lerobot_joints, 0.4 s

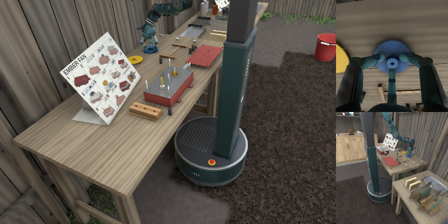R joints 23 22 55 42 -72 91, 499 -105 845, 1 0 -100, -58 -81 -1, 43, tips 0 -29 153, 26 15 153, -26 15 152. Torso joints 835. Base. Camera -361 1184 1543, 39 -66 -64, -88 -46 -6
{"j1.pos": 23.4, "j2.pos": 22.4, "j3.pos": 54.9, "j4.pos": 41.6, "j5.pos": -72.4, "j6.pos": 90.8, "grip.pos": 29, "thumb_x.pos": 0.0, "thumb_y.pos": -29.4, "thumb_z.pos": 152.6, "index_x.pos": 25.6, "index_y.pos": 14.8, "index_z.pos": 152.5, "middle_x.pos": -26.3, "middle_y.pos": 15.2, "middle_z.pos": 152.3, "t1.pos": 835.0, "forward.pos": 0.0, "left.pos": 0.0, "turn_left.pos": 0.0}

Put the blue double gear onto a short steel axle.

{"j1.pos": 23.4, "j2.pos": 22.4, "j3.pos": 54.9, "j4.pos": 41.5, "j5.pos": -72.4, "j6.pos": 90.8, "grip.pos": 19, "thumb_x.pos": 0.0, "thumb_y.pos": -21.0, "thumb_z.pos": 152.6, "index_x.pos": 18.9, "index_y.pos": 10.2, "index_z.pos": 152.5, "middle_x.pos": -19.9, "middle_y.pos": 11.8, "middle_z.pos": 152.3, "t1.pos": 835.0, "forward.pos": 0.0, "left.pos": 0.0, "turn_left.pos": 0.0}
